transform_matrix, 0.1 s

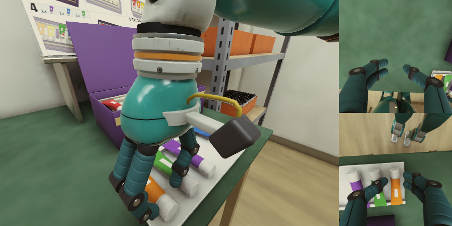R 308 -83 46, -2 7 -100, -31 95 7, 32, tips 0 -25 145, 12 24 147, -12 24 147. L 419 183 145, -1 0 -100, 32 -95 0, 31, tips 0 25 145, 12 -24 146, -12 -24 146. Base. Head -25 25. Camera 192 -39 214, 82 -38 -42, -42 -91 0
right matrix: -0.950 -0.310 -0.020 0.308 -0.311 0.948 0.065 -0.083 -0.001 0.068 -0.998 0.046; gripper: 0.032; thumb: 0.000 -0.025 0.145; index: 0.012 0.024 0.147; middle: -0.012 0.024 0.147
left matrix: 0.947 0.320 -0.012 0.419 0.320 -0.947 -0.002 0.183 -0.013 -0.002 -1.000 0.145; gripper: 0.031; thumb: 0.000 0.025 0.145; index: 0.012 -0.024 0.146; middle: -0.012 -0.024 0.146
base: 0.000 0.000 0.000
head: -0.438 0.438

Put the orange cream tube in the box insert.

right matrix: -0.950 -0.311 -0.019 0.308 -0.312 0.948 0.066 -0.083 -0.003 0.068 -0.998 0.030; gripper: 0.027; thumb: 0.000 -0.021 0.145; index: 0.012 0.019 0.147; middle: -0.012 0.020 0.147
left matrix: 0.947 0.320 -0.012 0.419 0.320 -0.947 -0.002 0.183 -0.012 -0.002 -1.000 0.145; gripper: 0.032
head: -0.436 0.438
